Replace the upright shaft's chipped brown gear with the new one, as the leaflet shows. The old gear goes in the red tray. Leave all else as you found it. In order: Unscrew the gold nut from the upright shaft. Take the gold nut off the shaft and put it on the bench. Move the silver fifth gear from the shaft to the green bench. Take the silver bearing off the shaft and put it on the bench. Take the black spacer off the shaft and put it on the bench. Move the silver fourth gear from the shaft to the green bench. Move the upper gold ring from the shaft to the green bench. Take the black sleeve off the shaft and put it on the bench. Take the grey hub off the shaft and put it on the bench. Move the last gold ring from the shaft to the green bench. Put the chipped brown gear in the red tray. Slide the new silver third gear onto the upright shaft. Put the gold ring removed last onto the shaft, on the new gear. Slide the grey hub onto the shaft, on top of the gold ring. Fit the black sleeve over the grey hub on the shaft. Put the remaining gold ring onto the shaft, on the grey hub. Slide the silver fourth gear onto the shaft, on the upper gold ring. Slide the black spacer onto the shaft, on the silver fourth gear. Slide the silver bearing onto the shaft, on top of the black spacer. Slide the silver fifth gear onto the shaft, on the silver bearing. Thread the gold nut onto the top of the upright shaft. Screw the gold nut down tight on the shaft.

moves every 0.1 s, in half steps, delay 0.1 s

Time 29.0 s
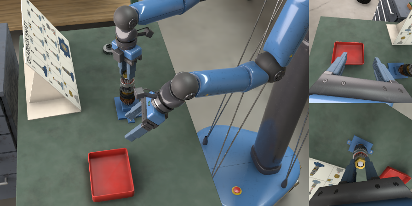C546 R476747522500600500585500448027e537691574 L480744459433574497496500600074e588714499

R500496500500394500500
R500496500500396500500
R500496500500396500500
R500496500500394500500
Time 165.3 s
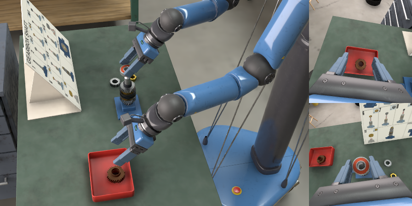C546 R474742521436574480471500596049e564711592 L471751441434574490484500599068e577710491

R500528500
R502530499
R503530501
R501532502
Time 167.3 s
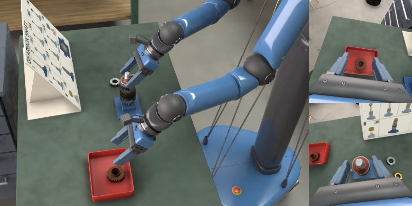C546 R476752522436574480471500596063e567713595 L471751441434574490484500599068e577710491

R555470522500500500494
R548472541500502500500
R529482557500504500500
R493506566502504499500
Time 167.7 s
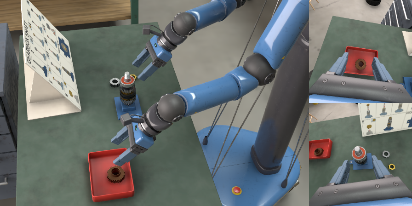C546 R487746528436574481472500596063e574716603 L472751441434574490484500599068e577710491

R461530568502504499500
R444544563500506500500
R438548554
R440552547500504500500
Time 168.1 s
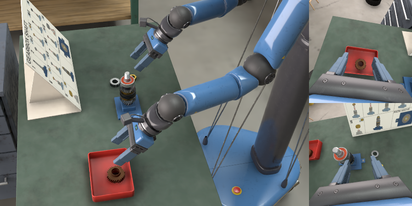C546 R479753543435574483475500597057e574716607 L471751441434574490484500599068e577710491

R442558542500506500500
R443564535501506502500
R451568527501504502500
R464562517500504500500
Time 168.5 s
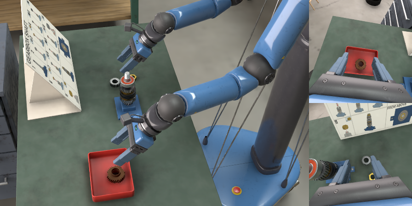C546 R466766551435574486478500598057e569715605 L472751441434574490484500599068e577710491

R479548507500504500500
R492526501
hold
hold
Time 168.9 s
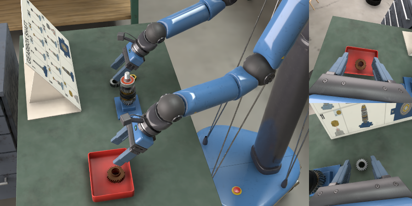C546 R461775553434574487480500598057e566714603 L471751441434574490484500599068e577710491

hold
hold
R490528498
R485554495
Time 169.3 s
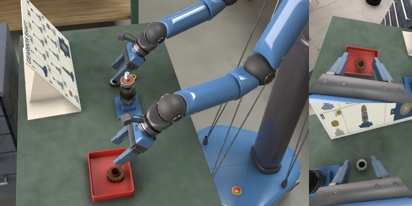C546 R462776553434574487480500598057e564714603 L472751441434574490484500599068e577710491

R488550497
R495532498
R500514500
hold
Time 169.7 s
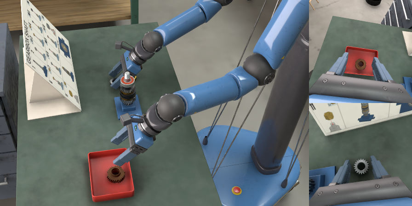C546 R459785552434574487480500598057e561713600 L471751441434574490484500599068e577710491

hold
R503500501500500500474
R500500500
hold
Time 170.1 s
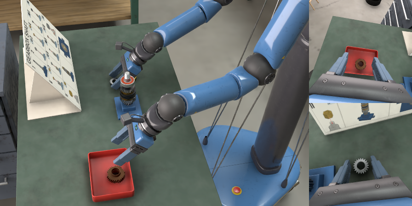C546 R460785553434574487480500598057e561713600 L472751441434574490484500599068e577710491

hold
R500500500
hold
hold
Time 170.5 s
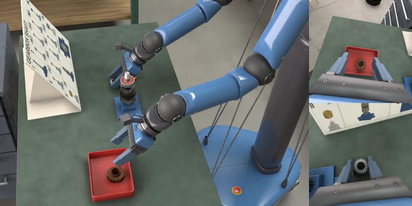C546 R459785552434574487480500598041e561713600 L471751441434574490484500599068e577710491

hold
R500478500
R502454499
R502432499
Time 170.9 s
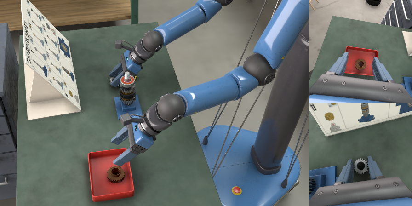C546 R459782552434574487480500598041e561713601 L471751441434574490484500599068e577710491

R502420495500498500500
R506416489500496500500
R509414481500496500500
R512418471500496500500
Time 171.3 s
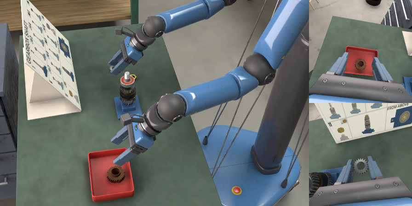C546 R461762550435574485478500598041e565714603 L472751441434574490484500599068e577710491

R515422463500496500500
R519426457500496500500
R522430449500496500500
R525438442500496500500
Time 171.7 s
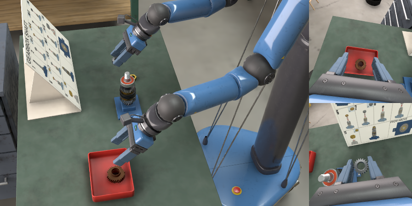C546 R465746541435574483475500597041e565714600 L471751441434574490484500599068e577710491

R530446437500496500500
R532458432500496500500
R530468431500496500500
R524488444500496500500
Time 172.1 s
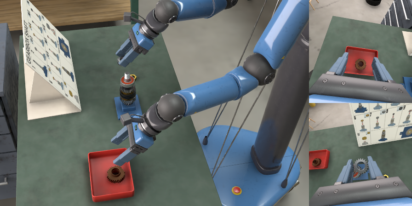C546 R471737526436574482472500596041e563712593 L471751441434574490484500599068e577710491

R519504462500496500500
R509514481
R503518497
R501512502
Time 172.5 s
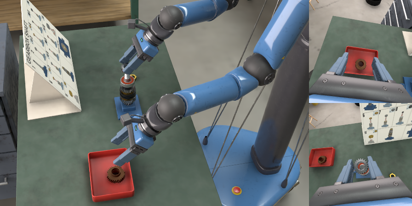C546 R474739521436575481471500596041e563711591 L471751441434574490484500599068e577710491

hold
hold
hold
R500514500
R501528502
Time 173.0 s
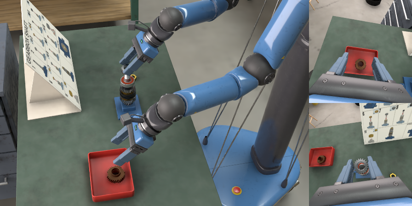C546 R474740521436574481471500596041e563711591 L471751441434574490484500599068e577710491

R501532502
R501532502
R501530502
R503524501
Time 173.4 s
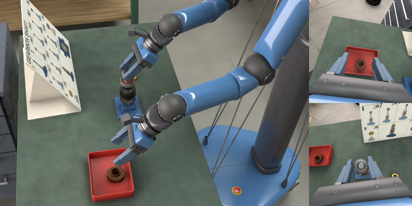C546 R474747521436575481471500596041e564712592 L471751441434574490484500599068e577710491

R502514499
hold
hold
hold
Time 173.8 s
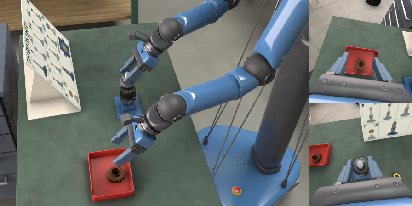C546 R474750521436574481471500596041e564712592 L472751441434574490484500599068e577710491

R500502500500500500514
hold
hold
hold
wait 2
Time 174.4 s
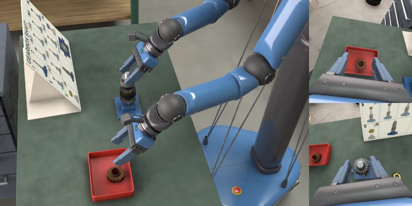C546 R474750521436574481471500596055e564712592 L472751441434574490484500599068e577710491

hold
hold
R518490506
R536480513
R548472517
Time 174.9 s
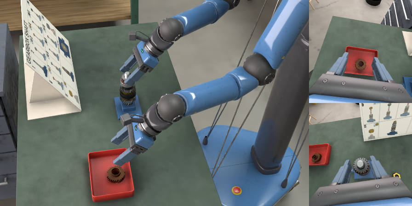C546 R476749522436574481471500596055e566713594 L471751441434574490484500599068e577710491

R552472521499500498489
R537496541498500486500
R516524558497502471500
R495544565499504466500
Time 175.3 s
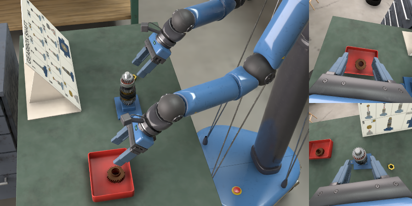C546 R486746529442579480471503596044e571715601 L472751441434574490484500599068e577710491

R487554566500504465500
R484556565502504464500
R484554561506504467500
R484554561508504468500
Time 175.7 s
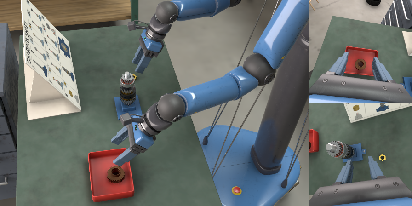C546 R483758543464591481476510596044e566714602 L471751441434574490484500599068e577710491

R484554559511506469500
R483556557512508471500
R486558554514508472500
R489550541517506473500
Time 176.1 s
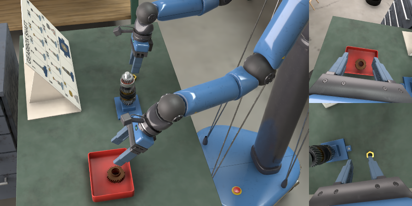C546 R479771556486598490483507598044e556711600 L472751441434574490484500599068e577710491

R493538525518506475500
R498520512512504486500
hold
R502498499500500500500
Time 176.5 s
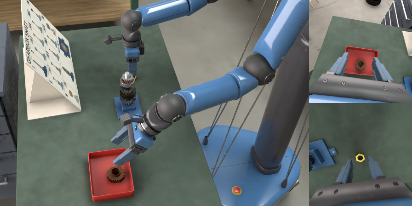C546 R478778561500600500486500599044e549708597 L471752441434574490484500599068e577710491

hold
hold
R502528499
R503554497
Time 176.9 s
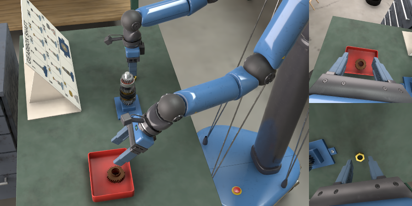C546 R478778561500600500486500599044e548708597 L472751441434574490484500599068e577710491

R503548497
R502530499
R503514501
hold
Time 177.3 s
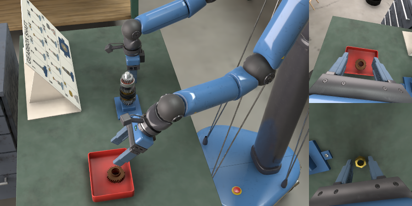C546 R479788560500600500486500599044e547707596 L471751441434574490484500599068e577710491

hold
R500500500500500500473
hold
hold
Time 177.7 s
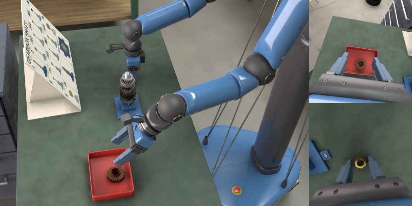C546 R479788560500600500486500599044e547707596 L472751441434574490484500599068e577710491

R500500500
hold
hold
hold
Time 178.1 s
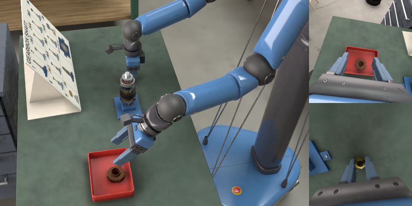C546 R479788560500600500486500599027e547707596 L472751441434574490484500599068e577710491

hold
R500478500
R502454499
R500434496
R501420491
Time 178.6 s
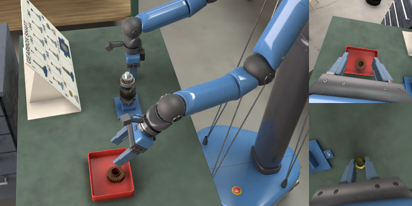C546 R479781560500600500486500599027e549708597 L471751441434574490484500599068e577710491

R500414480
R500416470
R497420458
R494424450
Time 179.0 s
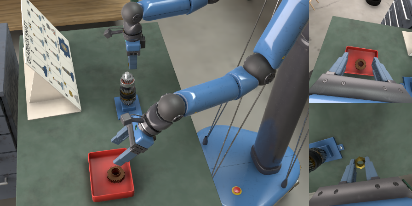C546 R479763555499600500487500599027e548707594 L472751441434574490484500599068e577710491

R496430443
R498436438
R497444432
R498450427
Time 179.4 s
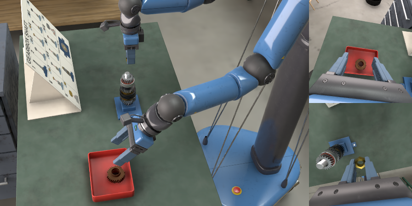C546 R478748542500600500486500599027e542701585 L471751441434574490484500599068e577710491

R497456425
R495464426
R496482439
R497498458
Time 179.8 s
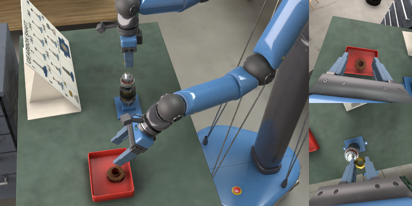C546 R477739526500600500486500599027e537692575 L471751441434574490484500599068e577710491

R500510478
R500516494
R501512502
R501504502
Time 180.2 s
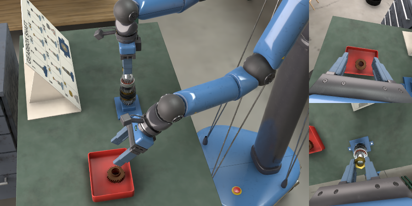C546 R476742522500600500486500599027e536691574 L471751441434574490484500599068e577710491

hold
hold
hold
R500510500
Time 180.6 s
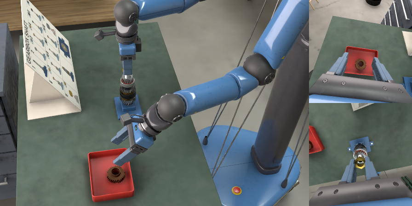C546 R476742522500600500486500599027e537691574 L471751441434574490484500599068e577710491

R500520500
R501522502
R500518500
R500510500
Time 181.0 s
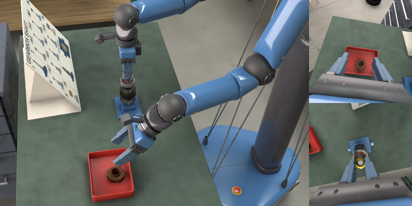C546 R476746522500600500486500599027e537691574 L471751441434574490484500599068e577710491

hold
hold
hold
R500504500500518500500
R500502500500542500500
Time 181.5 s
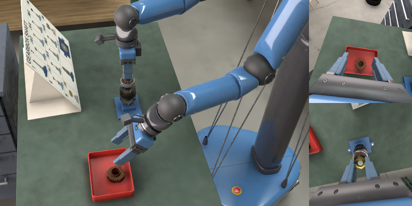C546 R476746522500600500486500599027e537691574 L472751441434574490484500599068e577710491

R500502500500572500500
R500502500500596500500
R500502500500604500500
R500502500500606500500
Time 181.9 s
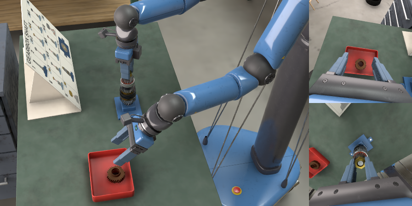C546 R476747522500600500545500589027e537691574 L472751441434574490484500599068e577710491

R500502500500608500500
R500502500500608500500
R501502502500608500500
R501502502500608500500
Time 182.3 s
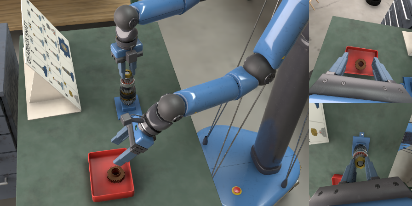C546 R476747521500600500596500528027e537691574 L472751441434574490484500599068e577710491

R501502502500606500500
R501502502498606501500
R501500502498606501500
R503500501500608500500
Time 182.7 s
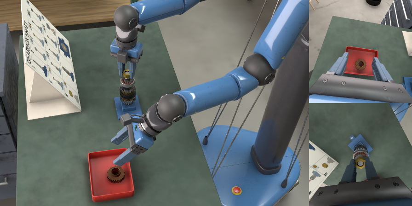C546 R476747521500600500586500450027e537691574 L471751441434574490484500599068e577710491

R503500501500608500500
R503500501498606501500
R503500501498604501500
R503500501500606500500
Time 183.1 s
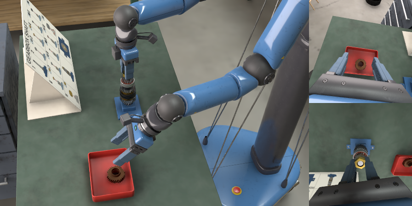C546 R476747522500600500522500403027e537691574 L471751441434574490484500599068e577710491

R503500501500606500500
R502500499498606501500
R502500499500606500500
R502500499500606500500
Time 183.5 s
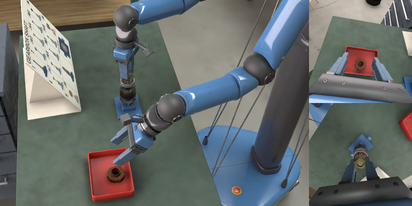C546 R476747522500600500453500412027e536691574 L471751441434574490484500599068e577710491

R502498499498606501500
R502498499500606500500
R502498499500606500500
R502498499499606503500
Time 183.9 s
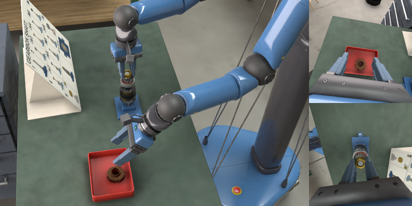C546 R476747522500600500401500483027e537691574 L471751441434574490484500599068e577710491

R502498499500606500500
R502498499500600500514
R500498500501562502500
hold
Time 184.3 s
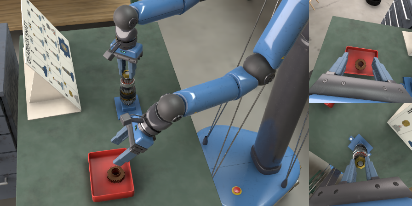C546 R476747522500600500416500555027e537691574 L471751441434574490484500599068e577710491

R500498500500502500500
R502498499500500500500
hold
R500500500500492500500
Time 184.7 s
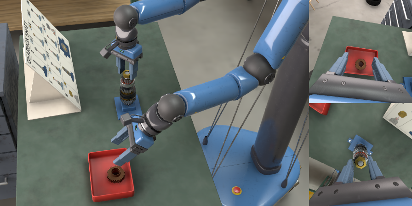C546 R476747521500600500418500558041e537691574 L472751441434574490484500599068e577710491

R498500501500456500500
R501500502500416500500
R501500502500398500500
R500500500500396500500
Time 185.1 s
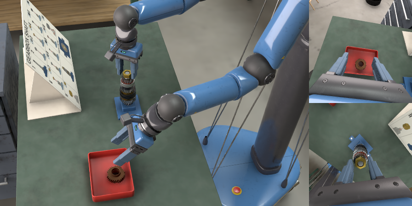C546 R476747522500600500402500518041e537691574 L471751441434574490484500599068e577710491

R500498500500394500500
R500498500500394500500
R500500500500396500500
R500500500500396500500
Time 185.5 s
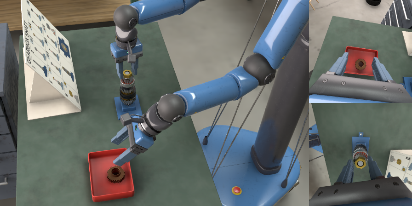C546 R476747522500600500419500441041e536691574 L471751441434574490484500599068e577710491

R502498499500394500500
R502498499500394500500
R501500502500396500500
R501500502500396500500
